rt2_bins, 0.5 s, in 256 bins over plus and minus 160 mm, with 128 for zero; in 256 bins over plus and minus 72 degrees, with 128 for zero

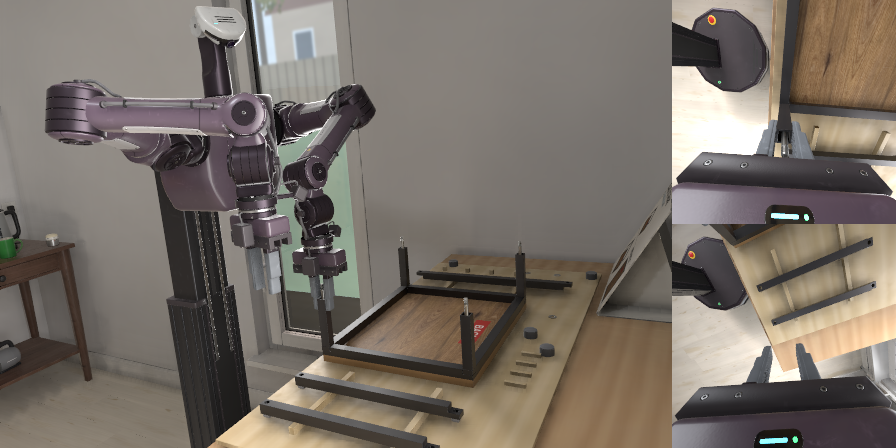R 443 -381 274, -1 0 -100, 96 -27 -1, 34. L 390 -131 141, 1 -1 -100, 100 -1 1, 20. Base. Camera 1042 -1107 564, -51 83 -21, 86 51 -9

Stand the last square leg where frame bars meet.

0 128 128 128 128 128 128 177 128 128 128 128 128 128 177 128 128 128
